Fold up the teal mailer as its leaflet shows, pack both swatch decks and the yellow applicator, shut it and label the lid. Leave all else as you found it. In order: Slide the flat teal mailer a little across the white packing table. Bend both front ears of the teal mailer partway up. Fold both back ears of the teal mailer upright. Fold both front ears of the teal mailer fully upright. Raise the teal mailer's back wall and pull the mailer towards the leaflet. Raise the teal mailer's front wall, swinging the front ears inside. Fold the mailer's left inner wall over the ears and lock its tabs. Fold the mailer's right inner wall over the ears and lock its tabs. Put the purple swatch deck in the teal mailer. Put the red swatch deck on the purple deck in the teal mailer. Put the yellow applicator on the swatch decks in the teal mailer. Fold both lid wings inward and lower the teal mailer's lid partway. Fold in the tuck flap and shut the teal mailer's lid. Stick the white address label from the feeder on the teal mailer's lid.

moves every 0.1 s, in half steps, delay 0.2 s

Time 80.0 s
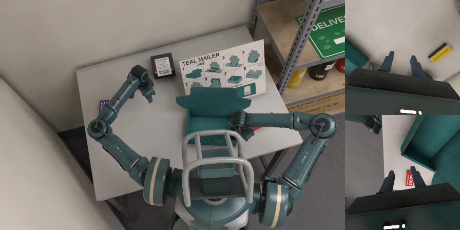C563 R551848397517598512440501580044e608770369 L438848451500600500440500580044e398801388

hold
hold
hold
hold
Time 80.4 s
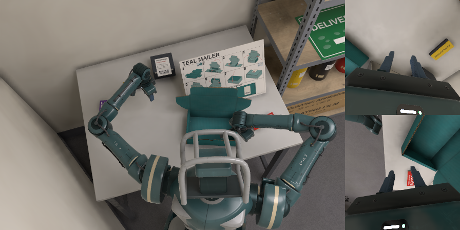C563 R551848397517598512442501581044e607770367 L439848453500600500442500581044e398801392

R542508510498504504540 L458516498500482500540
R584514523496510508540 L416532497500464500540
R602516529494512510540 L400540497500458500540
R598516535494512510533 L400540497500458500532
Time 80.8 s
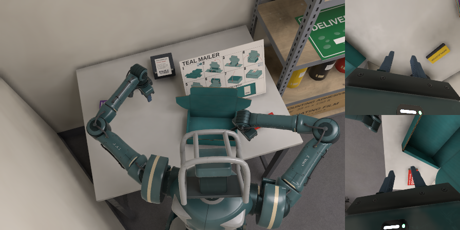C563 R557849398516598510444500583049e610771365 L433850453500600500435500576049e397801390

R582514553494512510500 L400540497500458500500
R565510573494514510500e510520498 L398540497500458500500
R545504588494512510500e488516522 L400540497500458500500
R531508594496512510500e476520538 L400540495500458502500
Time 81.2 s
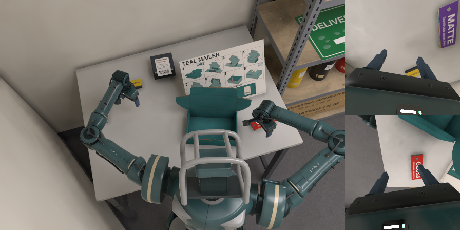C563 R576852408508600504451500587085e623779356 L412859452501600500414501552085e390804382

R521534582496510508500 L400540497500458502500
R516564560498506506500 L400538497500458500500
R508590530 L402538497500458500500
R502594510500502500500 L408534497500462502500
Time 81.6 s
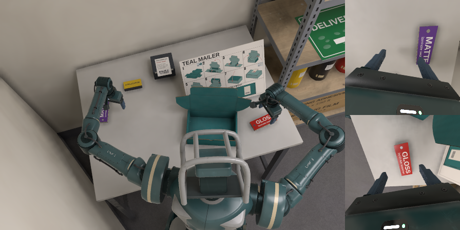C563 R583859427500600500459500591086e618786365 L387868451500600500402500518086e387806377

R498560500 L444522498500476502500
R498520500 L482508498
L498500500
R500500498
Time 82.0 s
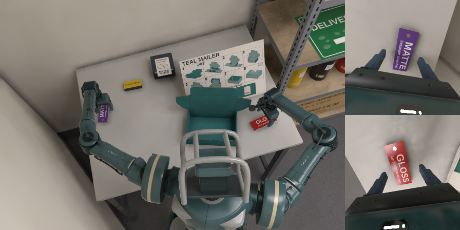C563 R583872429500600499460501592086e617793367 L375873451500600499400500499086e387807378

hold
L502504500500500500460
L500526500502500500460
L496548500502500500463
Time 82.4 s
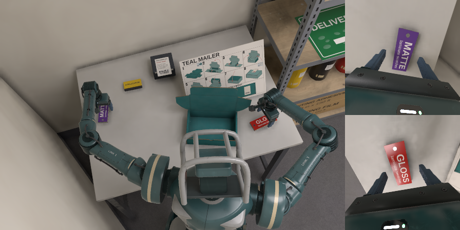C563 R583872428500600500460500592086e617793367 L375873451500600500400500499084e387807378

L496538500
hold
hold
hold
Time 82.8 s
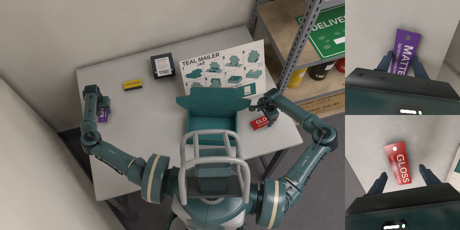C563 R583872429500600500460500592086e617793367 L374880451500600500400500499050e388809378

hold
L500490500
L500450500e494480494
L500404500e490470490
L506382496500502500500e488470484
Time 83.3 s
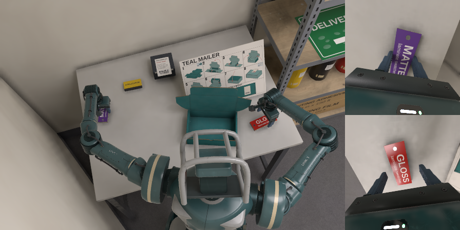C563 R583872428500600500460500592086e617793367 L374880451500600500400500499049e388809378

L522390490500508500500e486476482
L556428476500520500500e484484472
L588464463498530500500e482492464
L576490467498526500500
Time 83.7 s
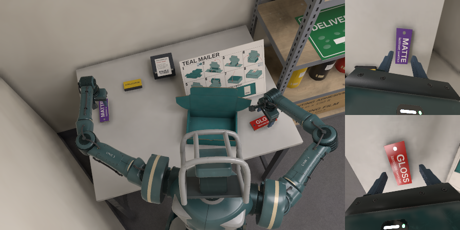C563 R583872428500600500460500592086e617793367 L376858450500600501400500502043e386803375

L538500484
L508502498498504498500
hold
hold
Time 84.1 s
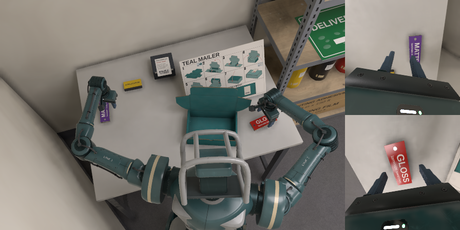C563 R583872428500600500460500592086e617793367 L390853444499600501402499518043e383802369

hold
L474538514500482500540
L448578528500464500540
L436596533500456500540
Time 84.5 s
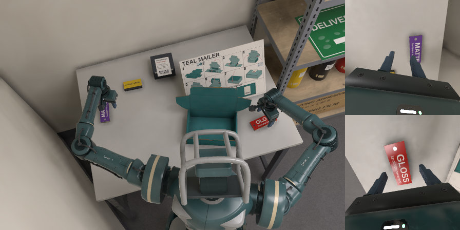C563 R583872428500600500460500592086e617793367 L389854445500600500401500517043e383802371

L440588530500458500500
L462554518500474500500
L486520506
L498502502502498502500
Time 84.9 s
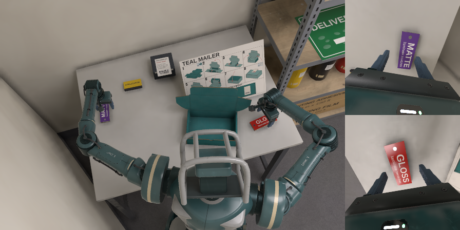C563 R583872428500600500460500592086e617793367 L378871450500600500401500490073e387806377

hold
hold
hold
L496530498500500498460
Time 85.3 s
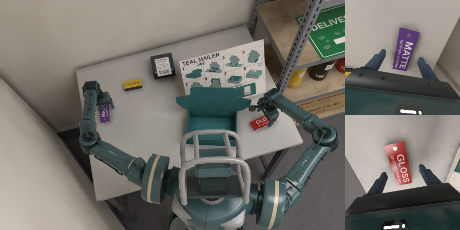C563 R583872428500600500460500592086e617793367 L376873451500600500401500486086e387807378

L494554498500500498460
L496542500500498500460
L500514500500500500467
hold
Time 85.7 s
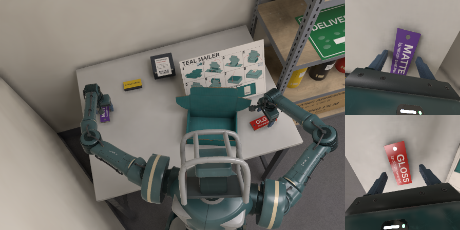C563 R583872428500600500460500592086e617793367 L375880451500600500401500485071e388809379

L500498500
hold
L500490500
L500450500
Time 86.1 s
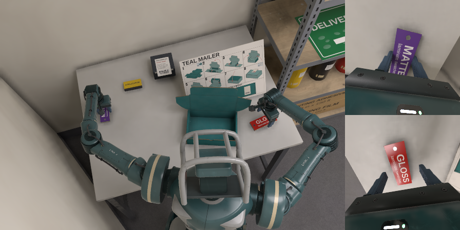C563 R583872428500600500460500592086e617793367 L375881451500600500401500485049e388809379

L502404500
L506382496500502500500
L518390492500506500500
L552426478500520500500
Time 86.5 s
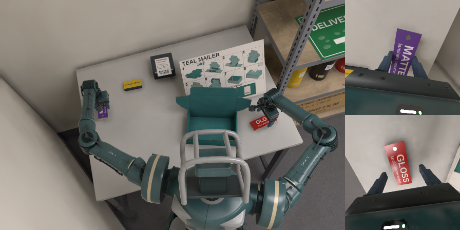C563 R583872428500600500460500592086e617793367 L375867451500600500401500486049e387806377

L588462465498534500500
L604486457498540500500
L608496455500540500500
L612502453500542498500
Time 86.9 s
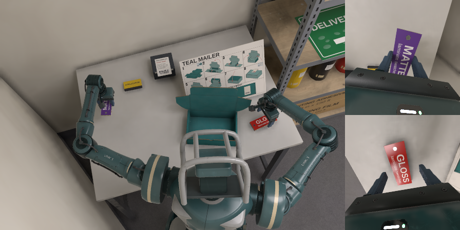C563 R583872428500600500460500592086e617793367 L389853446500600500400500503049e384803372

L612502453498542498500
L610502455498542498500
Re500500498 L612502455498542498500e504494510
L612502453500542498500
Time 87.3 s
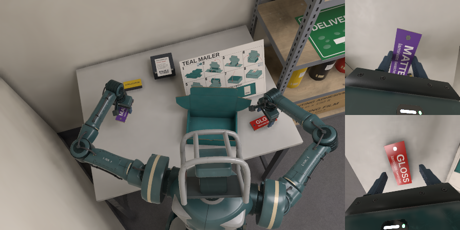C563 R583872428500600500460500592086e617793367 L415853435500600500407500537049e382803368

L612500455500542498500
L612502453498542500500
L610500455498540500500
L610500455500542498500
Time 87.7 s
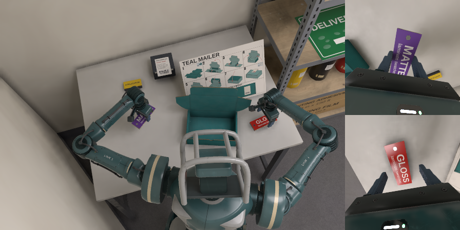C563 R583872428500600500460500592086e617793367 L439853425500600500423500564049e385802374

L608500455500542498500e542498562
L608500455500540500500e551496568
L610498459500540500500e563498575
L612498471498542498500e579498579
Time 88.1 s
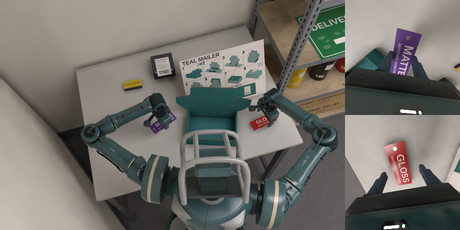C563 R583872428500600500460500592086e617793367 L463853415500600500446499584049e394802387

L616500483498542498500
L616500497500542498500
L616500507500542500500
L616498511500540500500
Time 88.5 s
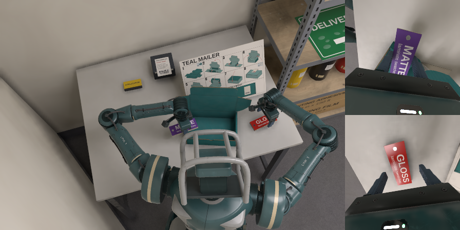C563 R583872428500600500460500592086e617793367 L485853411500600499471500596049e408802400

L614506511502540498500
L596534511502534498500
L570568511500524498500
L538596512500512498500e536540504
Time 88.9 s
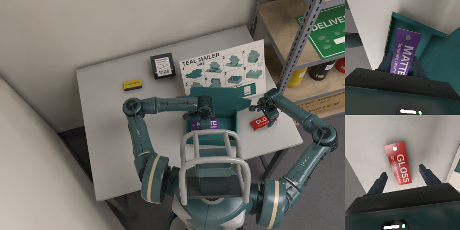C563 R583872428500600500460500592086e617793367 L509854413500600500502500600049e432803412

L512604510
L500582506
L498550502
L498526502
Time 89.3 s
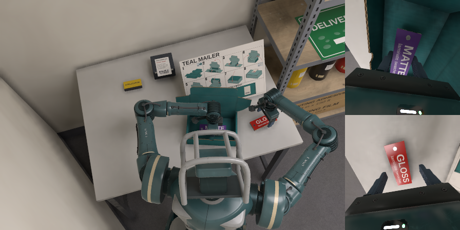C563 R583872428500600500460500592086e617793367 L516875415500600500510500600049e442814413

L498514502
L498508500
hold
hold
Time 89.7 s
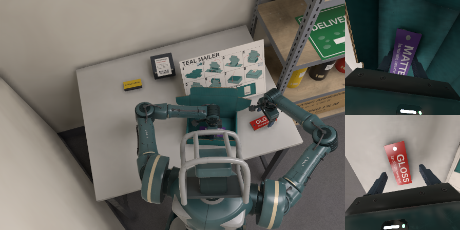C563 R583872428500600500460500592086e617793367 L516879416500600500509500600049e442816413

hold
R498528492500500500460 L500500500500500500540
R496552486500500500460 L500502500500500500540
R496542490500502500461 L500500500500500500540
R498514498 L500488500
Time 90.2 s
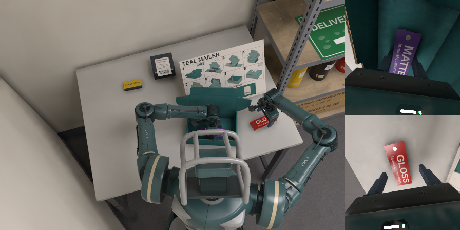C563 R583876427500600499460501592077e617796367 L516880416500600500509500600056e442816413

L500446496
L498406494
L488386494502498500500
R500492500 L472394492502492500500e472444498
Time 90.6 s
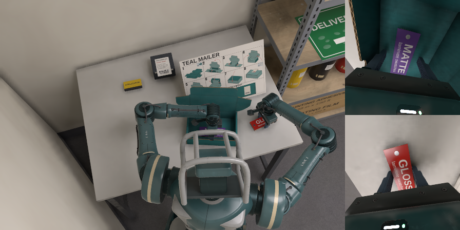C563 R582880427500600500461500592050e617797368 L516872415501600500509500600091e441811413

R500448500 L438430488502480498500e436458487
R500400500 L404470487504470496500
R498380488500502500500e514446474 L384492485504466494500
R492384474500504500500e516438468 L384496487504466494500
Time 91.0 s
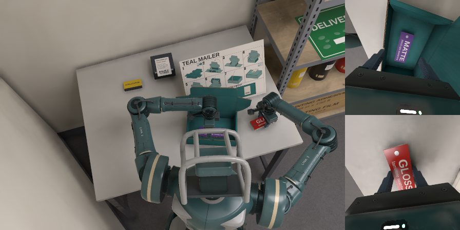C563 R583876427500600500461500592049e617794367 L510854414501600502502498600091e434803412

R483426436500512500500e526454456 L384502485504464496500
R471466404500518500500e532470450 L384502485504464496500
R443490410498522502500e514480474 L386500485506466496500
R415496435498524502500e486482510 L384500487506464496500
